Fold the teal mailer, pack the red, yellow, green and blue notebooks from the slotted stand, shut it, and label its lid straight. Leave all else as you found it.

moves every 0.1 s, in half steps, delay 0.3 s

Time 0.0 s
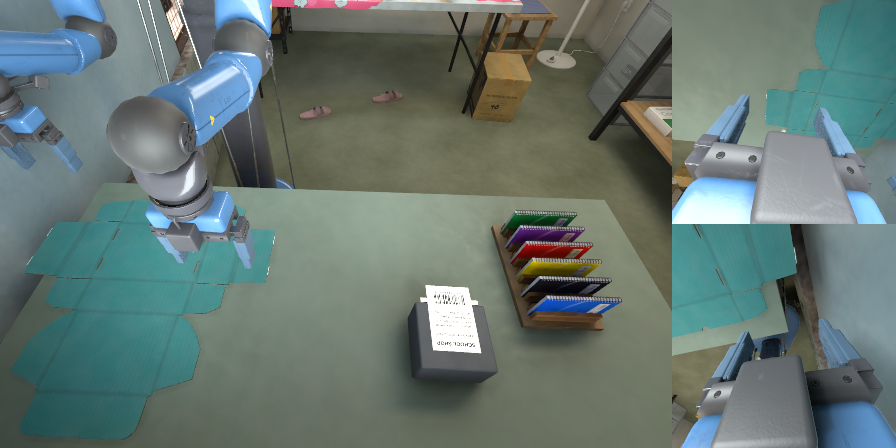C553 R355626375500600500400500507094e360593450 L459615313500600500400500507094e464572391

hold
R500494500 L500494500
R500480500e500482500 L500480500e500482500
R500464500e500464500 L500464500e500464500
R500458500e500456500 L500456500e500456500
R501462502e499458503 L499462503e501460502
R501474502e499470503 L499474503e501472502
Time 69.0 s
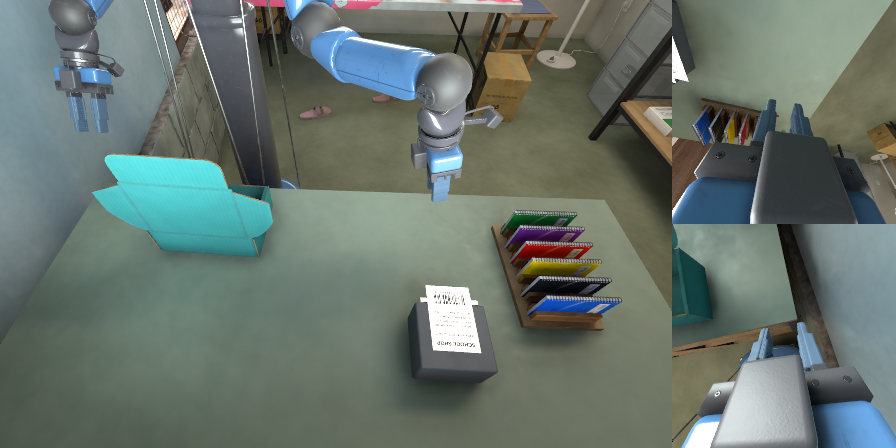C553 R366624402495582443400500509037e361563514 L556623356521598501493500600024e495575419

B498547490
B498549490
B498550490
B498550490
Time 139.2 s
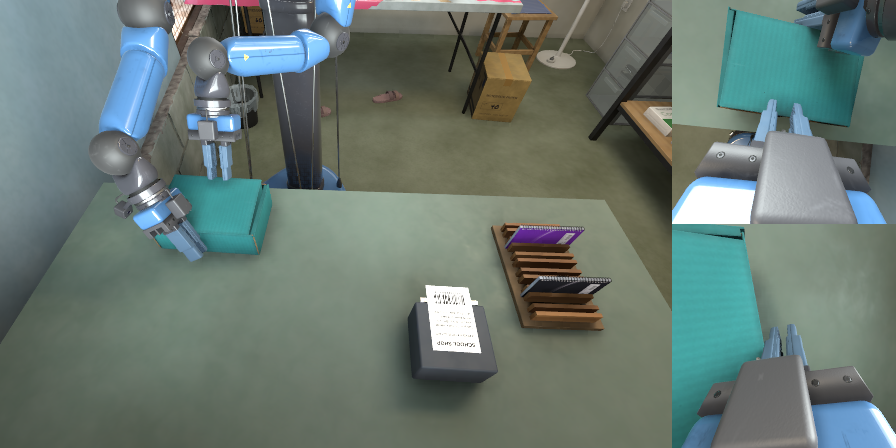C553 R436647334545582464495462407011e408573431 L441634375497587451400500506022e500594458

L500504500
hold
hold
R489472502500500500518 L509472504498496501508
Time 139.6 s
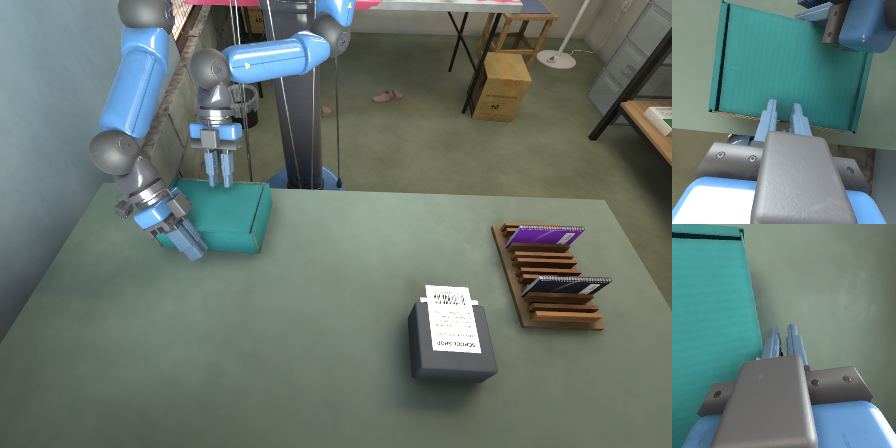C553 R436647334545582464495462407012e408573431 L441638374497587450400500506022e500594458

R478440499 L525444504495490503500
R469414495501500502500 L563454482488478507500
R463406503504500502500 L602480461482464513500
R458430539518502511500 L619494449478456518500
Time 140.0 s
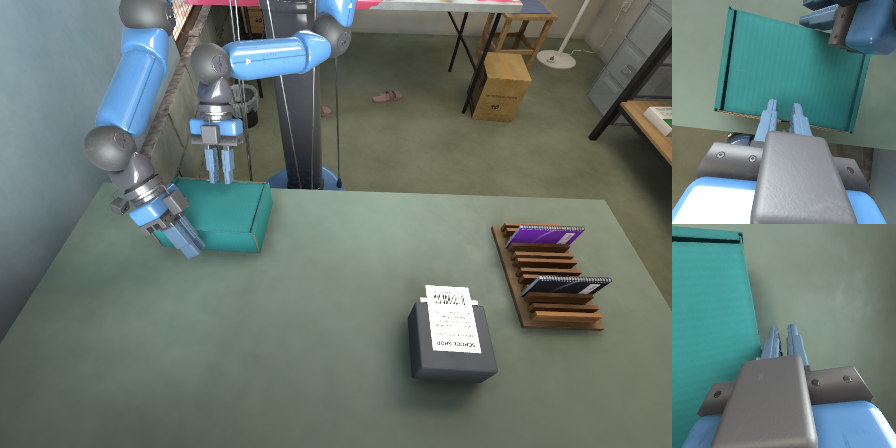C553 R435643334545582464495462407013e407575432 L442634374497586449400499504022e500594459

R454464576534504522500 L621500446476456519500
R452482593539506528500 L620504444475456521500
R452490597539506528500 L620508444474456522500
R461494583535506524500 L617510446473456525500
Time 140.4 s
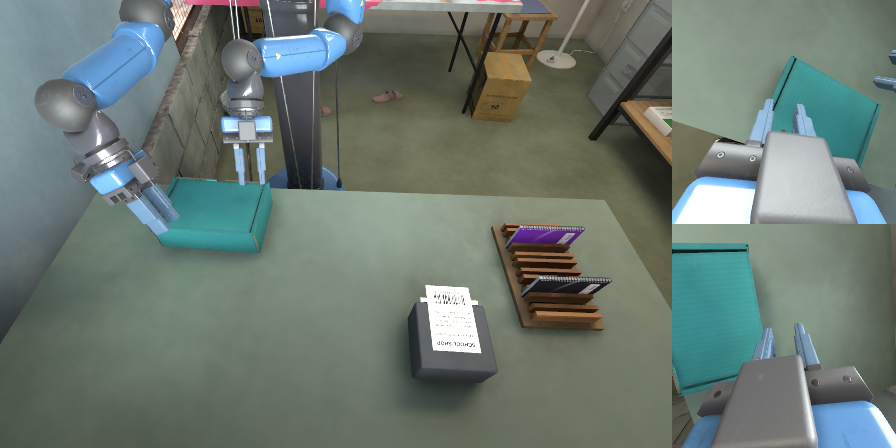C553 R426626340539587472496471404030e405577436 L464629365504579438403487478030e508595465

R470496564525504520500 L617512446472456528500
R483498535514502513500 L618514445473458530500
L618514445471458531500
R501500502503500501500 L618512445471460531500
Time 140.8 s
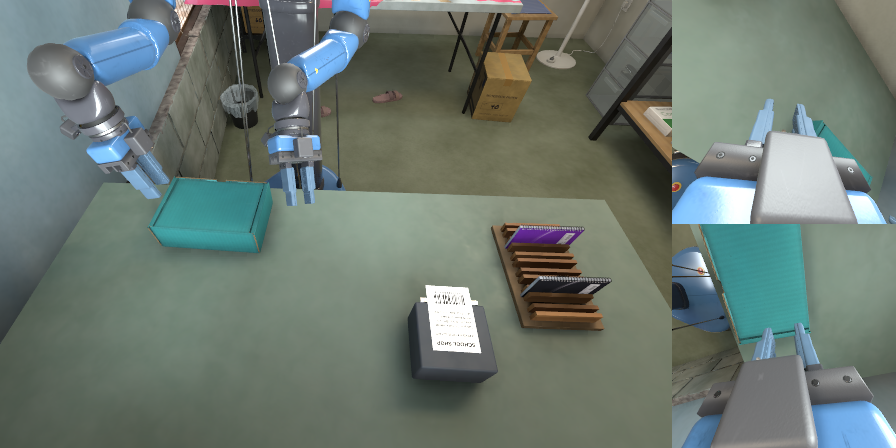C553 R417624359521598494494496400030e405580440 L490631353513567427420464452030e512595470

R502500499 L618512445471462531500
L618512448470462532500
L618510448470462532500
L618510448470466532500
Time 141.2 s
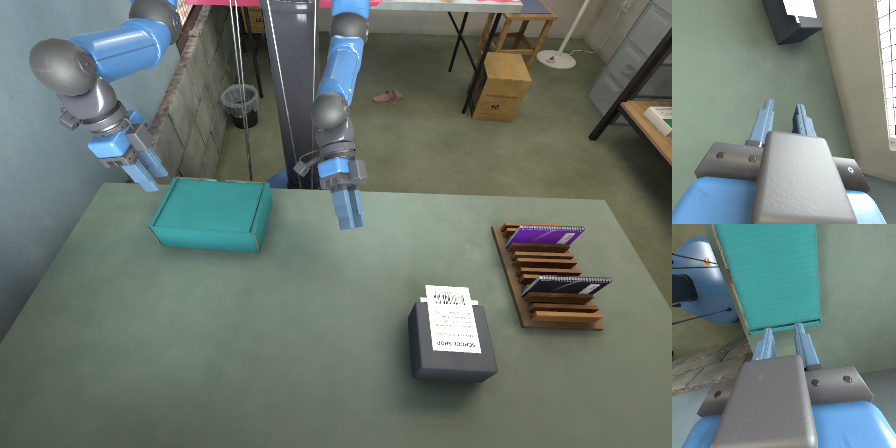C553 R415623362517599499494500400030e406581441 L517634341522556420448437442030e512595468

L615508451469468530500
L599506459473472525500
L574504468481480518500
L541502483490490511500
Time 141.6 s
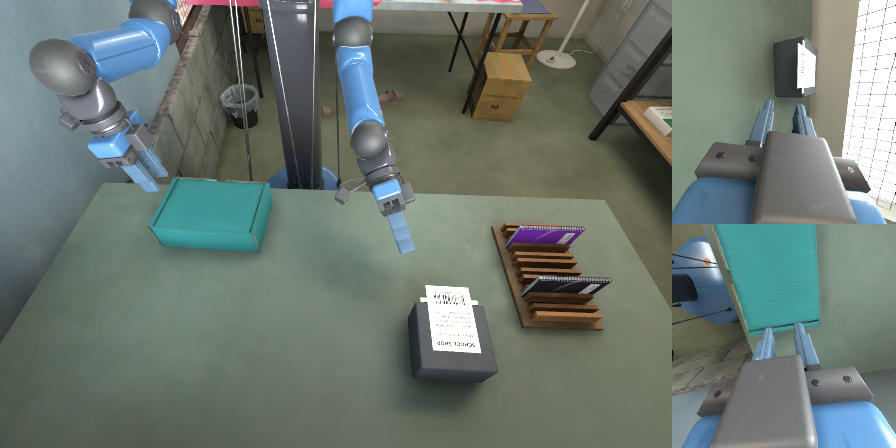C553 R416623362517599499494500400030e406581441 L543637329532543416482416450030e513594458

hold
hold
hold
hold
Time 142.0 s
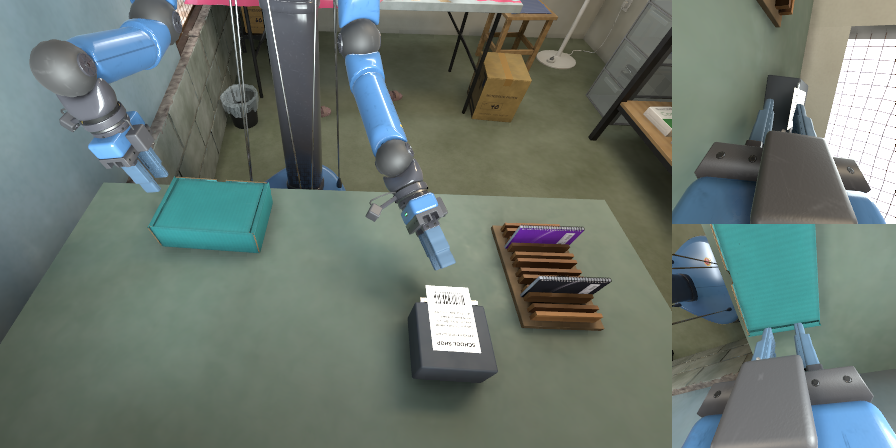C553 R416624361517599499494500400030e406581441 L556638323538537415498409459030e517592448

hold
R500500500 L494500474
L489498449
L490498443
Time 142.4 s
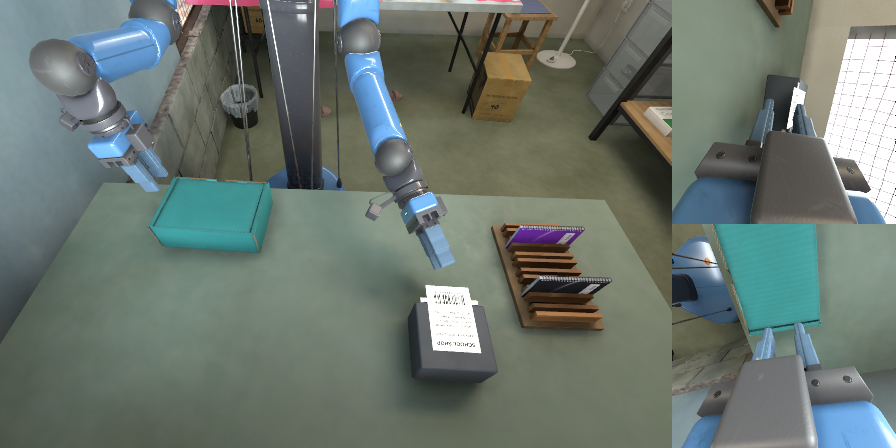C553 R416624362517599499494500400030e406581441 L556637324538537415498409459030e517592448

L493500453
L497500471
L500500493498500501500
hold
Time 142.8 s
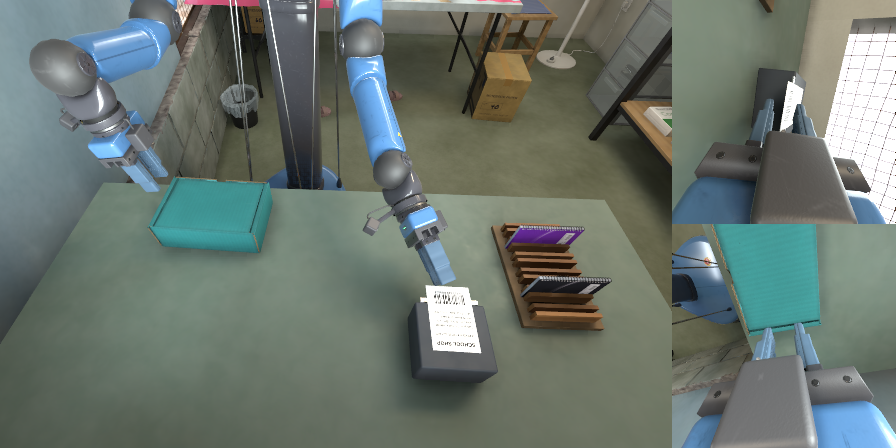C553 R416624362517599499494500400030e406581441 L554637314538537415498409459030e518590439

L499498503
L500498500500500500470
L500500500
hold
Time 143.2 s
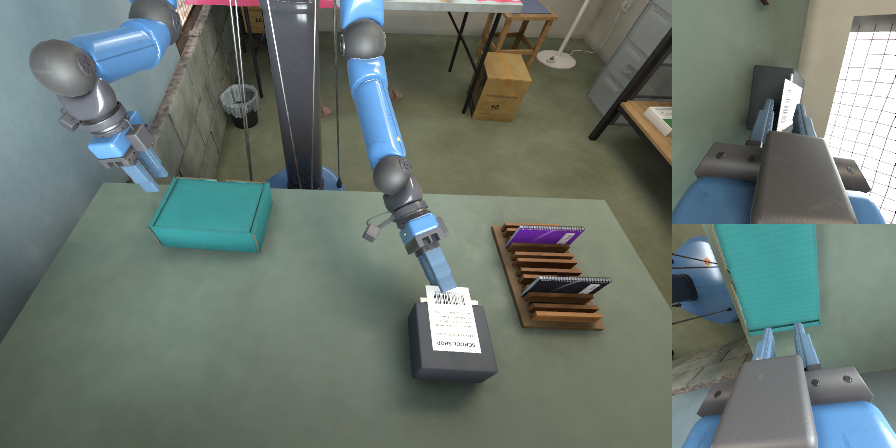C553 R416624362517599499494500400030e406581441 L554637311538537415498409460030e518588435

hold
hold
hold
R503502498 L500516504
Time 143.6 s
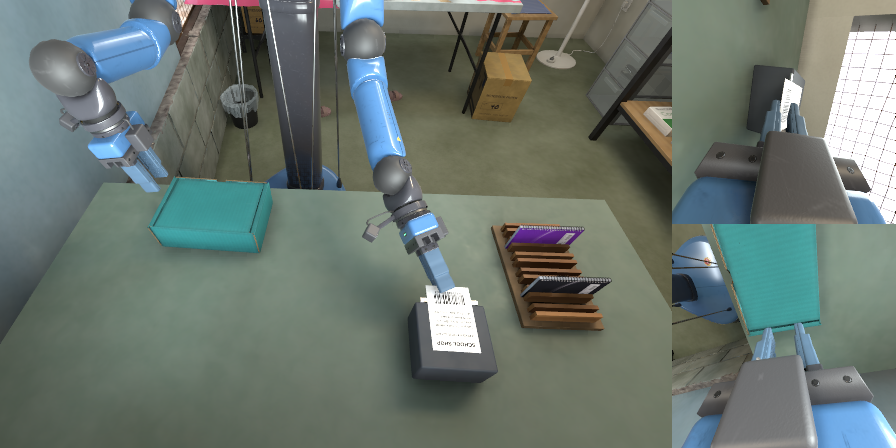C553 R415624361517599499494500400030e406581441 L554637311538537415498409459007e518588435

R520508498 L500508507
R533512501 L501496513
R536512507 L500484521
R533508509 L498466529
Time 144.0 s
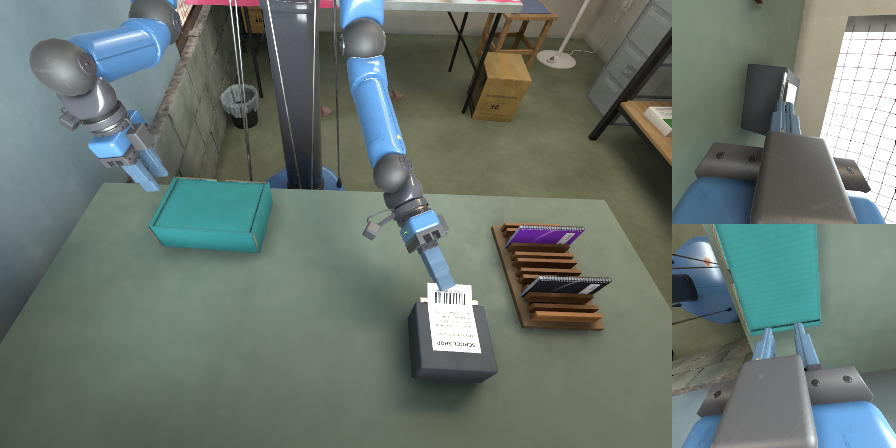C553 R416624362517599499494500400030e406581441 L554635311538535414498408461000e518588435

R518504508 L496438533502502499500
R504500502 L487426533503508501500
L449442532502522503500
L411464534503536505500
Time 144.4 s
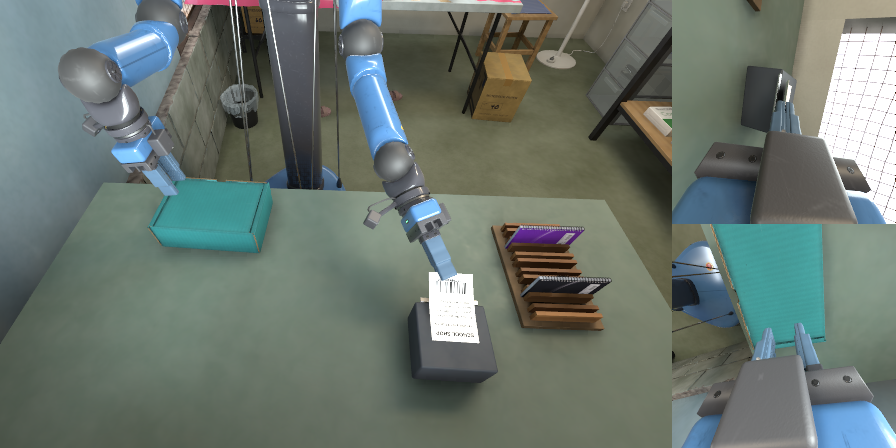C553 R424627362517599499494500400030e409581442 L554630315538537415498409459000e518590441

L388480538501546506500
L375486543501554509500
L369490546499556510500
L367492545495556512500
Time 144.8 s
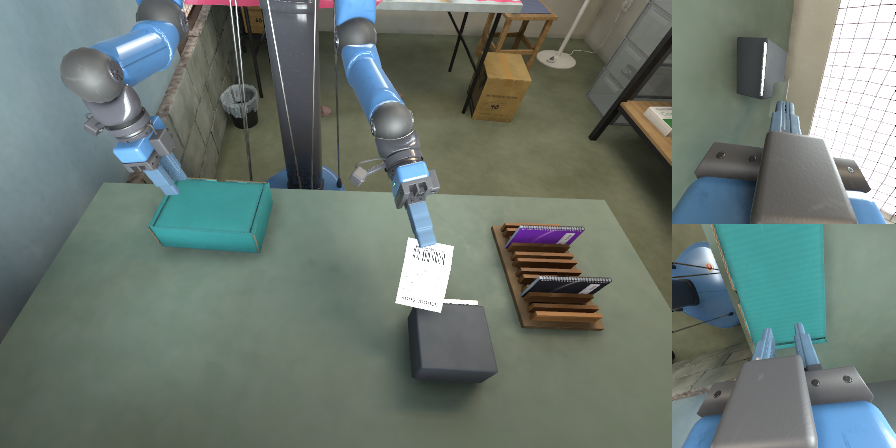C553 R424627362517599499494500400030e409581442 L540618323519540410493409458000e515594453

L367496545492556514500
L367500545489556518500
L368504547488554519500
L369506549485554518500
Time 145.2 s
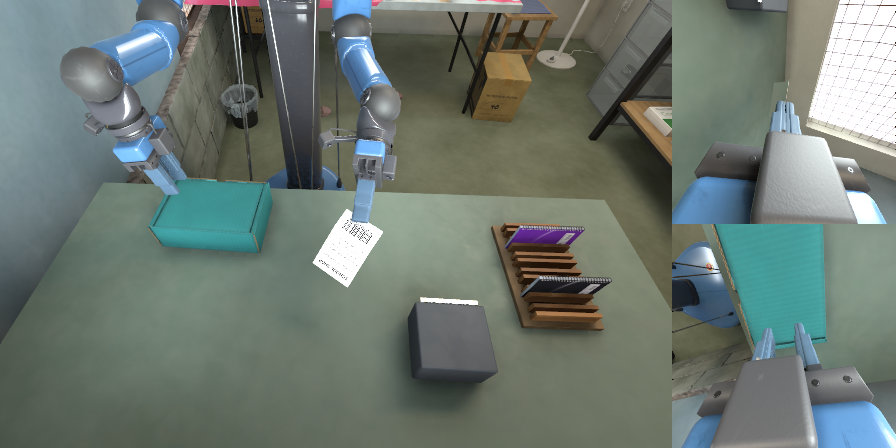C553 R424626363517599499494500400030e409581442 L511616334478538410484408465000e513595464

L371508550485554514500
L373512553484554509500
L377518555489552504500
L380524556492552498500
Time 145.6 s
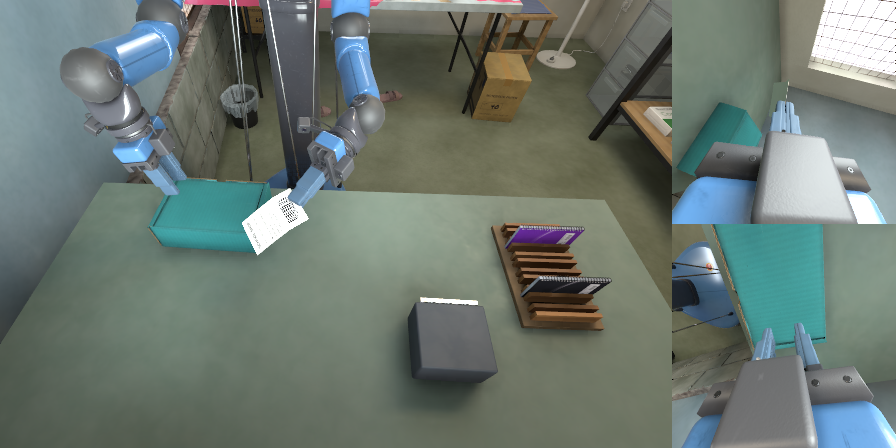C553 R424627362517599499494500400030e409581442 L482616344439524424485403482000e512595468

L393524551494546494500
L418520541496536493500
L451514526499524494500
L481508511
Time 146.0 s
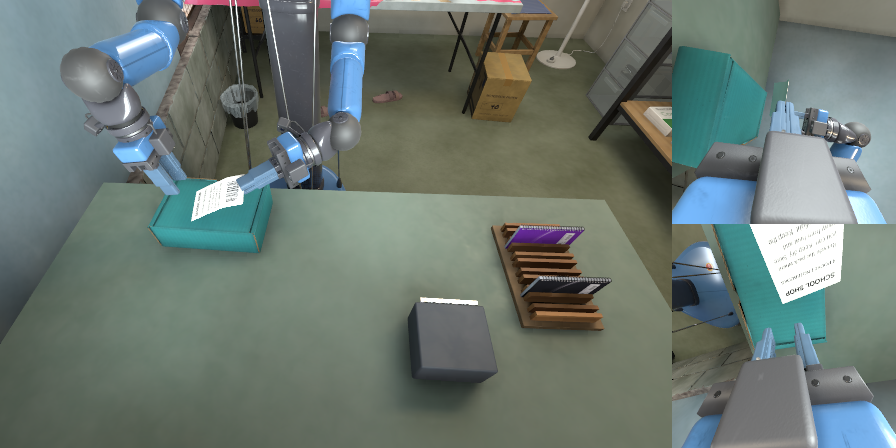C553 R424627362517599499494500400030e409581442 L456620356414517451482402497000e512595464

L497504502
hold
L500502500
L500520500
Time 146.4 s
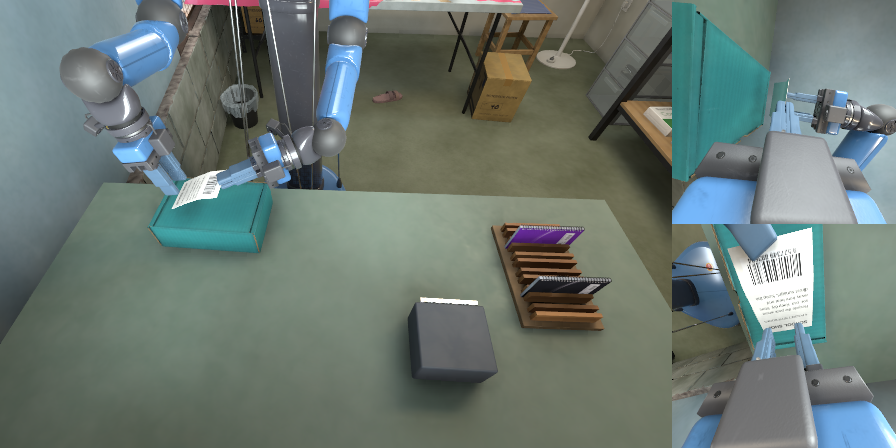C553 R424627362517599499494500400030e409581442 L447622361409519463479402502000e511595460

R500500500 L502544499
R506516499 L505550497
R517540497 L508542498
R518548499 L509534499
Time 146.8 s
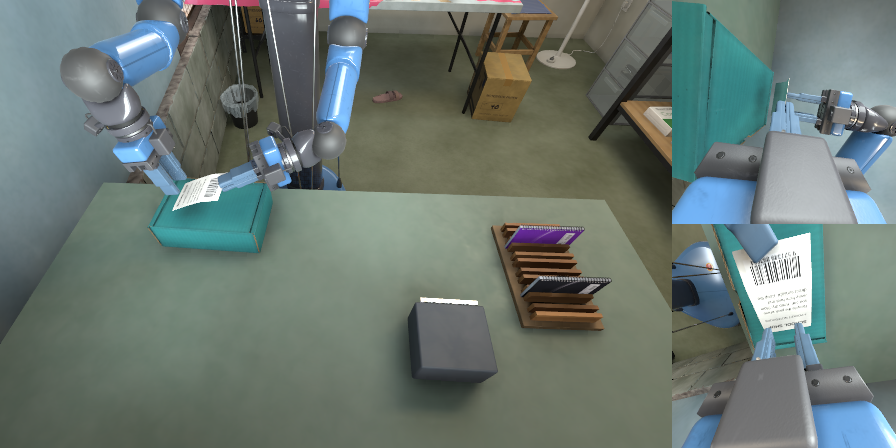C553 R424627363517599499494500400030e409581442 L447625361409519464479402501000e511595460

R512542500 L507528500
R504534500 L503516501
R501526502 L501506502
R500516500
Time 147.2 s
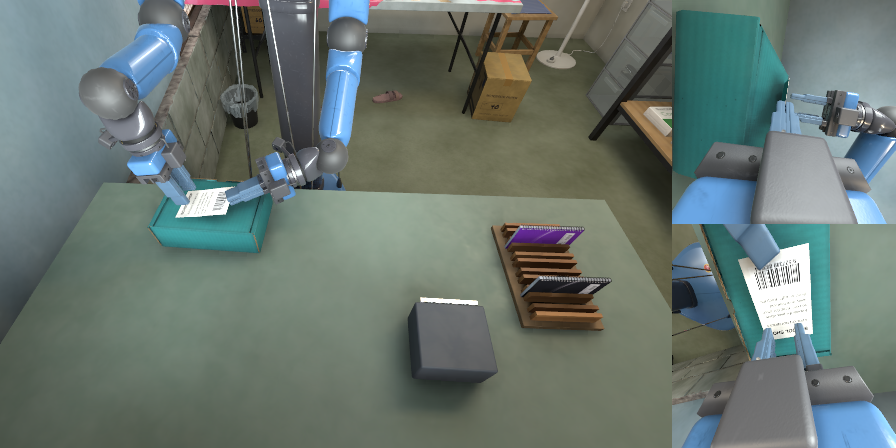C553 R427635362517599499494500400030e410582442 L448634360409519463479402501000e510594456

hold
hold
hold
L500500500500502500511
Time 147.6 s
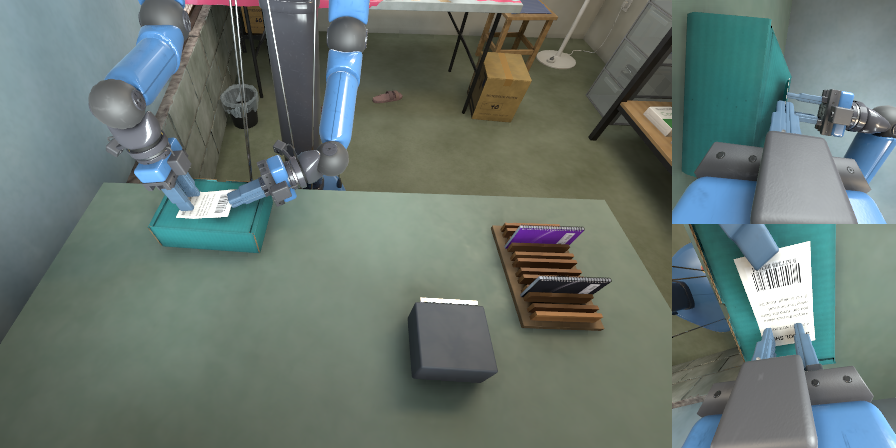C553 R427638362517599498494499400030e410581442 L449636361409519463479402502000e510594455

L500500500
hold
hold
hold
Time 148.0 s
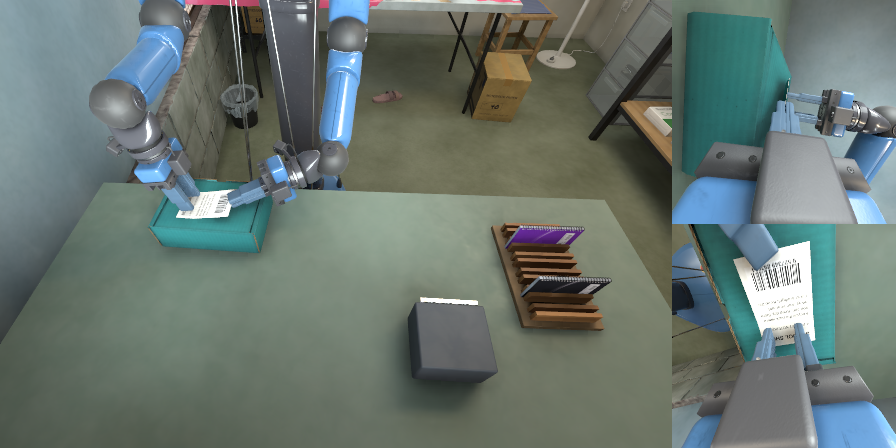C553 R427638362517599498494499400030e410582442 L449636361409519463479402502000e510594456

hold
L505502497502500499500
L517500497
L531498494
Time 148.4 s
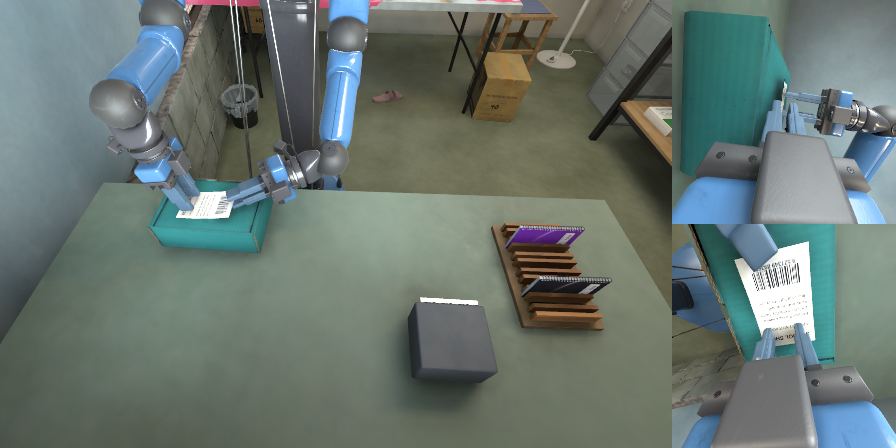C553 R427638362517599498494499400030e410582442 L448635361409518463479402502011e510594455

L545498490
L554498485
L556498486
L552502486
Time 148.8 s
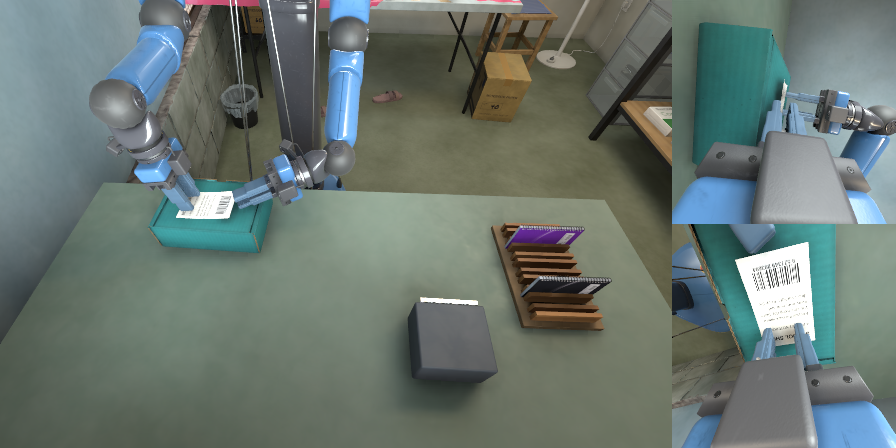C553 R427638362517599498494499400030e410582442 L453635360409519463479402501011e511594456

L537510488
L521520492
L507530496
R501512502 L501528497
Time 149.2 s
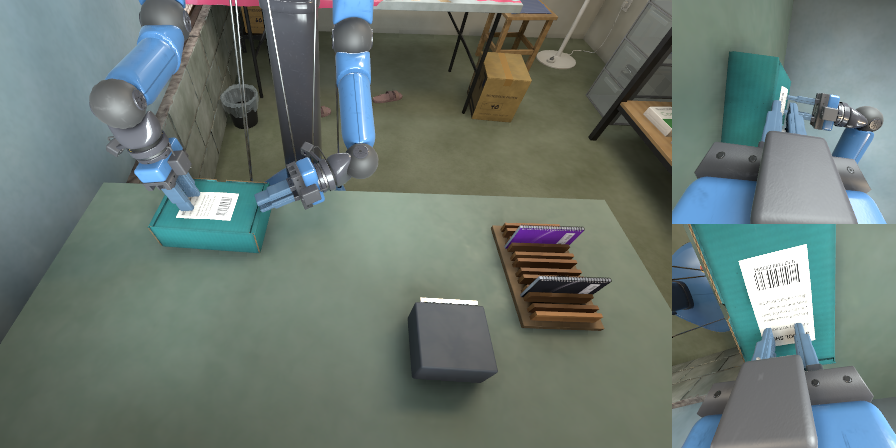C553 R427638362517599498494499400030e410582442 L465635358409519464479402502011e513594453

R510510501 L498514497
R523510500
R537510499 L499502498
R548510500 L497502499
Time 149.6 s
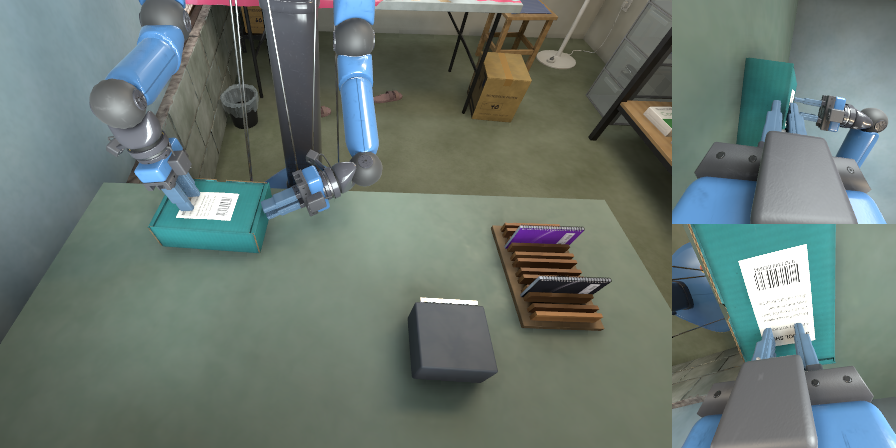C553 R427638362516599498494499400030e410582442 L467640357409519464479402501011e514593450

R555510498
R556510500
R556510500
R554510501
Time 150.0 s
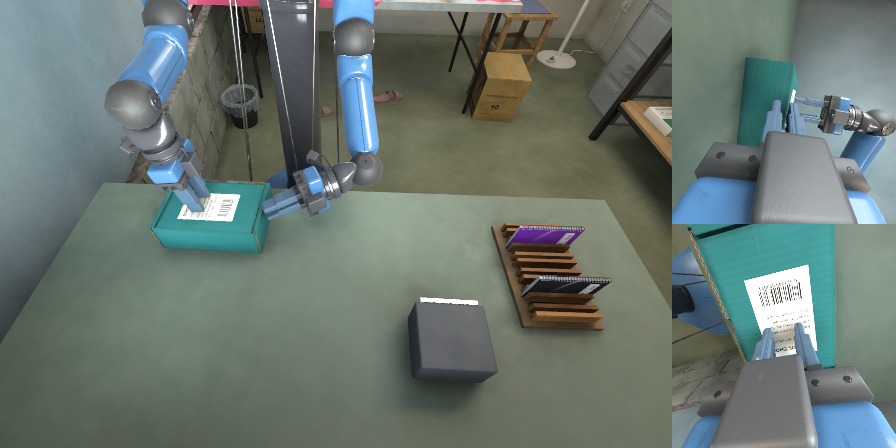C553 R434638361516599498493499400030e413581441 L467640357409519463479402501011e514593450

R553510499
R555510498
R556510500
R549510501
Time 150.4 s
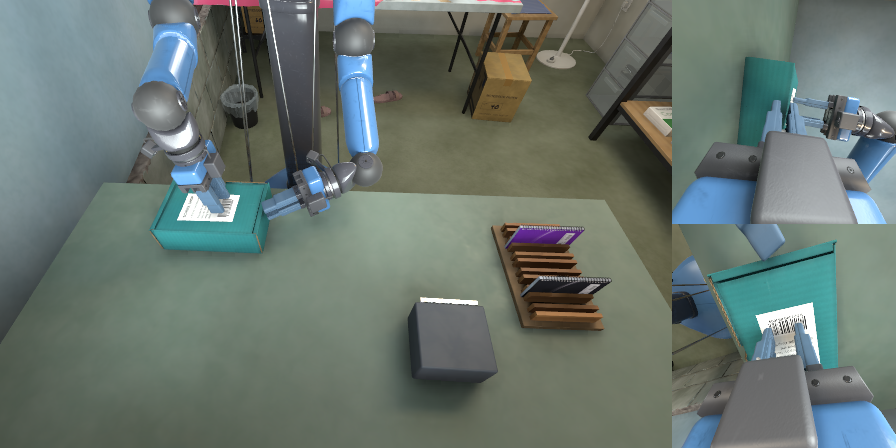C553 R445638361516599498493499400030e417579440 L467640357409519463479402501012e514593450

R531510501
hold
hold
hold
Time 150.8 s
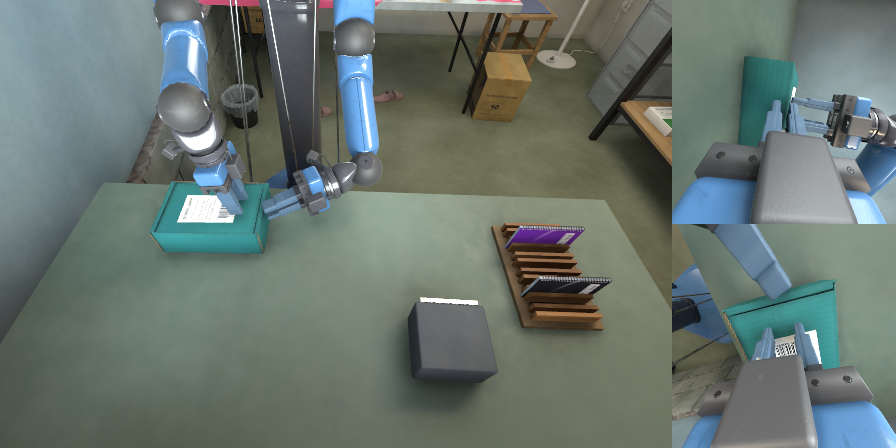C553 R454638360516599498493499400030e422577438 L467640357409519463479402501011e514593450

R491474505500502496536 L515476503500500500536
R480438509496506493500 L535452508
R463424517487512489500 L534438522
R450432529478518485500 L526434540
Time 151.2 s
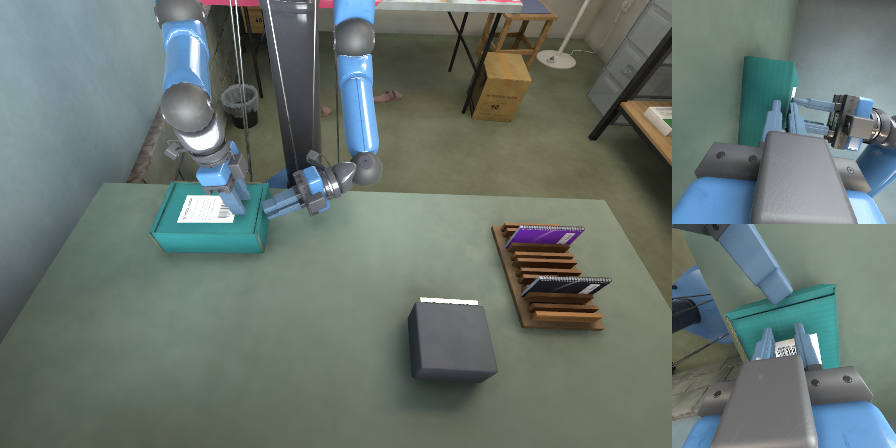C553 R455638360516599498493499400030e422577437 L467639357409519464479402501011e514593450

R444434535474522483500 L523434547
R446438534476524482500 L518440543
R454452524480520486500 L515454533
R477474511489510493500 L509476516
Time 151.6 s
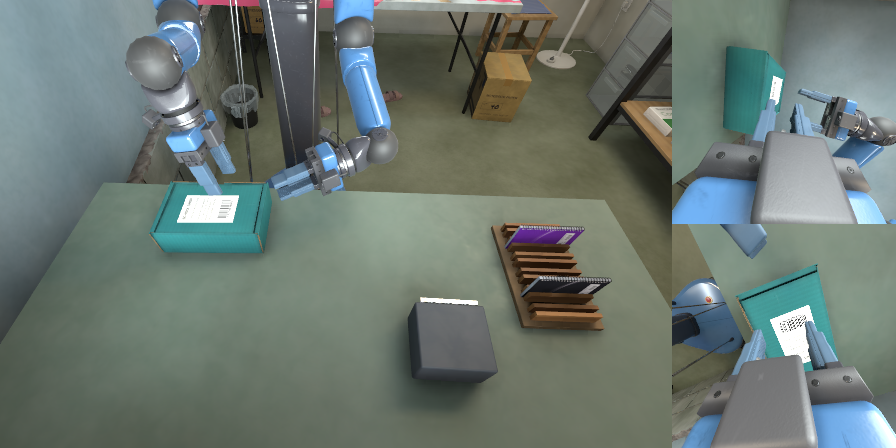C553 R446623364524596483482487403065e416584448 L475626363409520463479402501033e514595459

hold
hold
hold
hold
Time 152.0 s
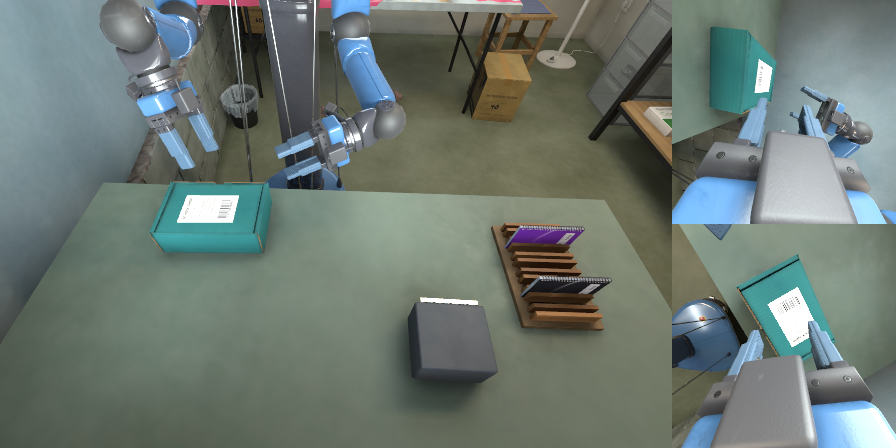C553 R438614369529590469469478407066e410590461 L477617369409520463479402501047e513595468

hold
R497498502 L499498503
hold
L500500500
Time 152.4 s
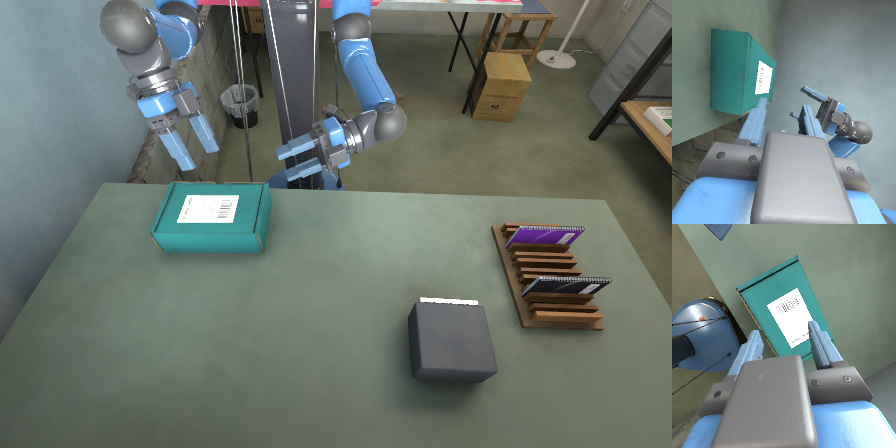C553 R438614369529591469469478407066e410590461 L477618369409519464479402501047e513595467

hold
hold
hold
hold
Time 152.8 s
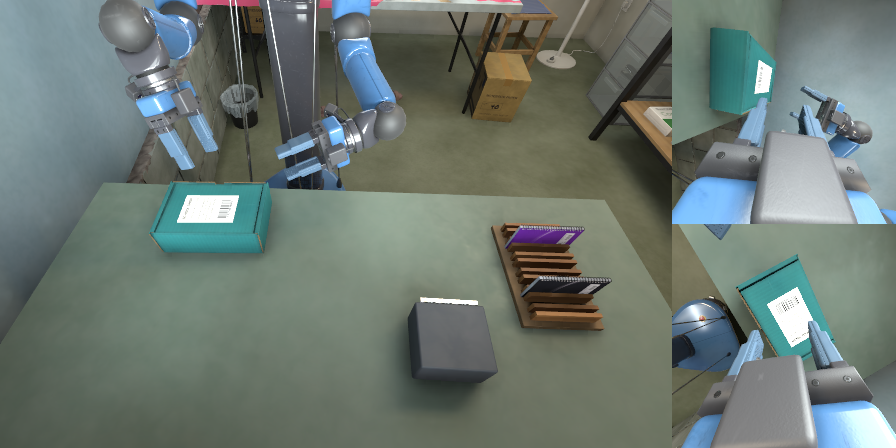C553 R438614369529591469469478407066e410590461 L477617369409519464479402501047e513595468

hold
hold
hold
hold
hold
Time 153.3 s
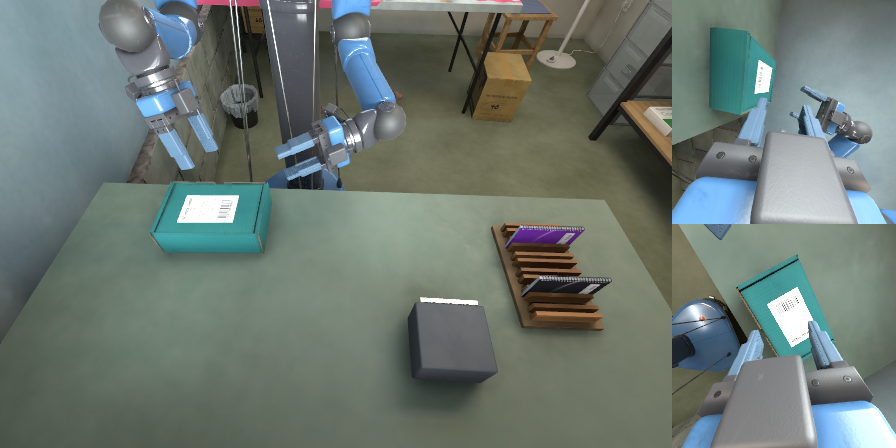C553 R438614369529591469469478407066e410590461 L477617369409519464479402501047e513595468

hold
hold
hold
hold
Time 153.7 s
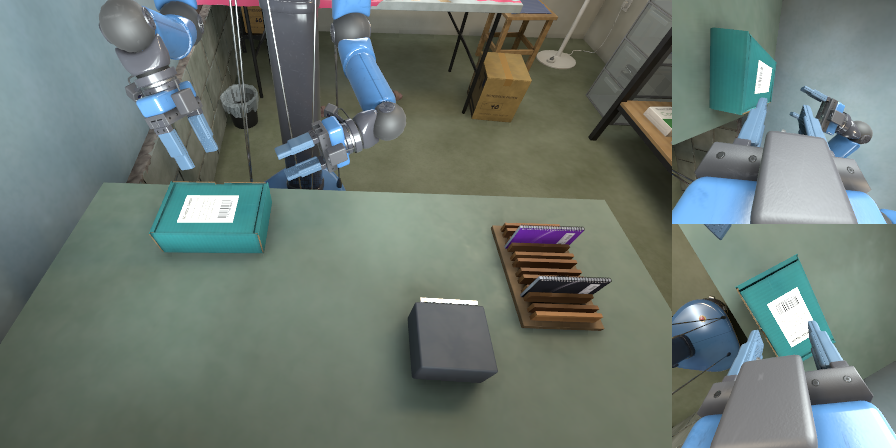C553 R438614369529591469469478407066e410590461 L477617369409519464479402501047e513595468

hold
hold
hold
hold
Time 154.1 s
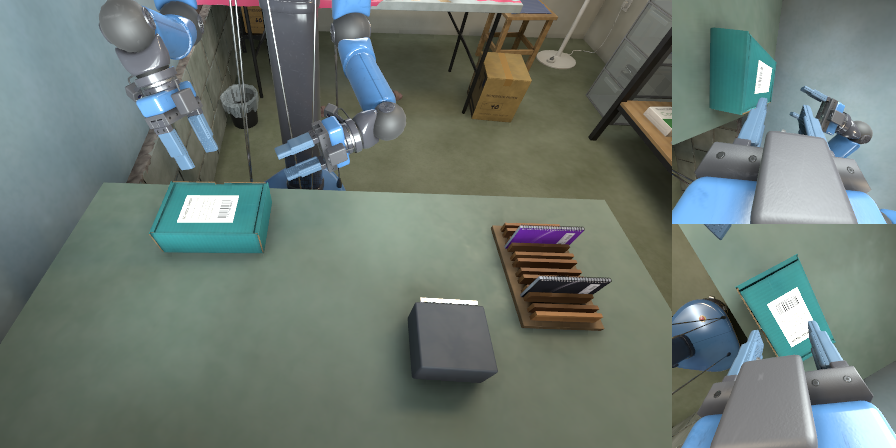C553 R438614369529591469469478407066e410590461 L477617369409519464479402501047e513595468

done
